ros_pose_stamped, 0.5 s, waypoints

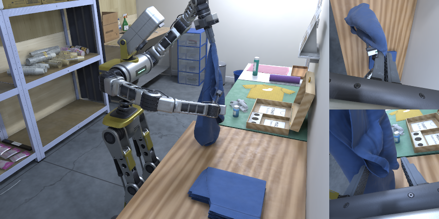R 541 41 246, -13 92 -37, 99 14 0, 65. L 486 80 594, 35 0 -94, 92 -18 34, 3. Base. Camera 879 -1282 893, -40 81 -44, 90 43 -3
right_pose: {position: {x: 0.5407, y: 0.0412, z: 0.2459}, orientation: {x: -0.544, y: -0.623, z: -0.369, w: 0.423}}
right_gripper: {position: 0.0650}
left_pose: {position: {x: 0.4856, y: 0.0802, z: 0.5936}, orientation: {x: 0.756, y: 0.630, z: 0.135, w: 0.113}}
left_gripper: {position: 0.0030}
base: {forward: 0.0000, left: 0.0000, turn_left: 0.000}

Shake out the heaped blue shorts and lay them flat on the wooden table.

right_pose: {position: {x: 0.5406, y: 0.0412, z: 0.2458}, orientation: {x: -0.544, y: -0.623, z: -0.369, w: 0.423}}
right_gripper: {position: 0.0302}
left_pose: {position: {x: 0.4851, y: 0.0802, z: 0.5943}, orientation: {x: 0.757, y: 0.629, z: 0.136, w: 0.113}}
left_gripper: {position: 0.0008}
